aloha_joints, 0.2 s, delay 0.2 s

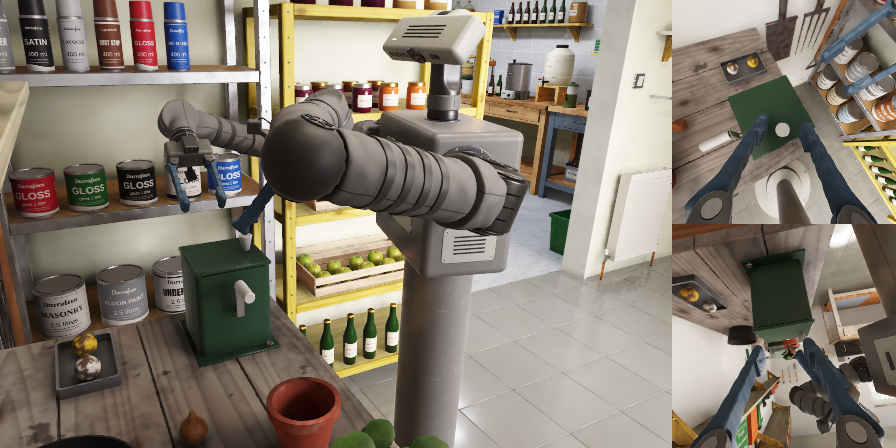R joints 74 49 -60 96 -79 95 93, 494 -105 1125, -21 80 -56, -97 -26 0, 60. L joints 107 29 -83 139 -140 109 57, 409 20 1123, 57 -20 -80, -34 -94 0, 50. Camera 450 990 1452, -20 -92 -33, -98 21 2
[1.874, 0.510, -1.447, 2.431, -2.445, 1.894, 0.995, 0.40, 1.295, 0.852, -1.042, 1.680, -1.379, 1.649, 1.631, 0.48]

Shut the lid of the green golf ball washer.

[1.960, 0.520, -1.343, 2.405, -2.309, 1.944, 0.940, 0.40, 1.295, 0.852, -1.042, 1.680, -1.380, 1.649, 1.632, 0.48]
